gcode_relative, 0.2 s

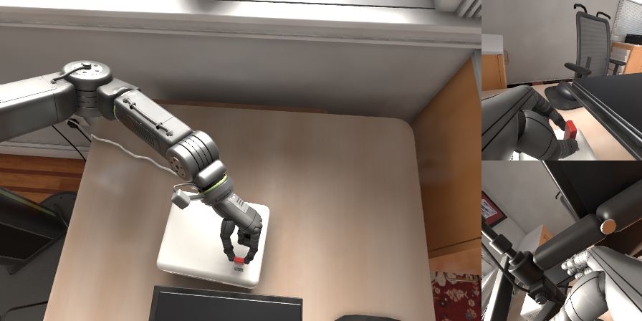R 394 -53 415, -39 87 -29, 92 37 -14, 81, tips 13 -10 103, 18 89 104, 3 90 105, -11 90 102, -24 88 86. L 478 493 140, 51 -54 -66, -77 -63 -9, 6, tips 14 -26 104, 13 -52 106, 6 -37 55, -8 -35 49, -18 -34 44. Camera 545 460 781, -30 22 -93, 64 76 -3

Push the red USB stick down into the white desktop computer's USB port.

T2 G91 G1 X-0.6 Y-1.1 Z1.6 A0.0 B0.0 C0.0 S7.3
T2 M100 (thumb) 0.0 5.9 1.1
T2 M100 (index) -1.2 -6.2 1.2
T2 M100 (middle) 0.1 -0.1 1.5
T2 M100 (ring) 0.0 0.0 2.0
T2 M100 (little) -0.1 -0.2 1.5
